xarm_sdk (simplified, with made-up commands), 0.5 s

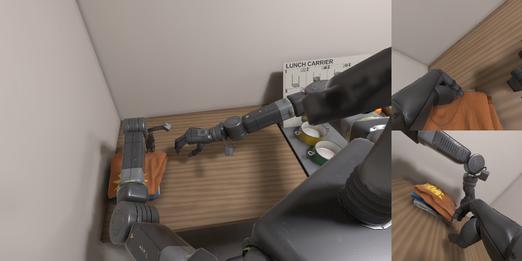R 524 -10 87, 31 42 -85, 51 68 53, 35, tips 15 22 124, 24 72 125, 6 72 125, -10 40 66, -21 39 59. L 641 83 63, -9 5 -99, -89 45 10, 0, tips 14 -60 118, 24 -46 124, 4 -45 118, -10 -43 56, -22 -42 51. Base. Camera 10 270 764, 60 -40 -69, -58 -81 -4
right.set_servo_cartesian([523.9, -10.4, 86.7, 148.2, -0.2, 143.2])
right.set_gripper_position(311)
right.move_thumb(15.2, 21.8, 124.1)
right.move_index(23.5, 71.6, 125.4)
right.move_middle(6.1, 72.2, 125.2)
right.move_ring(-9.6, 40.0, 65.9)
right.move_little(-21.3, 38.6, 59.3)
left.set_servo_cartesian([641.5, 82.8, 62.7, 174.2, 0.1, -116.8])
left.set_gripper_position(0)
left.move_thumb(14.2, -60.0, 118.0)
left.move_index(23.7, -45.7, 123.8)
left.move_middle(4.2, -45.3, 117.7)
left.move_ring(-10.0, -42.7, 56.2)
left.move_little(-21.7, -41.8, 51.3)
base.move(0.0, 0.0, 0.0)

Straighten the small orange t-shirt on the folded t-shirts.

right.set_servo_cartesian([523.7, -10.1, 86.8, 148.2, -0.1, 143.2])
right.set_gripper_position(314)
right.move_thumb(15.2, 21.9, 124.2)
right.move_index(23.7, 72.2, 125.4)
right.move_middle(6.1, 72.4, 125.5)
right.move_ring(-9.6, 40.1, 65.6)
right.move_little(-21.2, 38.6, 59.1)
left.set_servo_cartesian([618.9, 83.3, 86.0, 175.4, -0.4, -116.9])
left.set_gripper_position(267)
left.move_thumb(14.7, -23.4, 124.5)
left.move_index(23.6, -68.6, 126.1)
left.move_middle(5.9, -68.6, 124.2)
left.move_ring(-10.0, -40.8, 65.3)
left.move_little(-20.7, -39.7, 58.3)
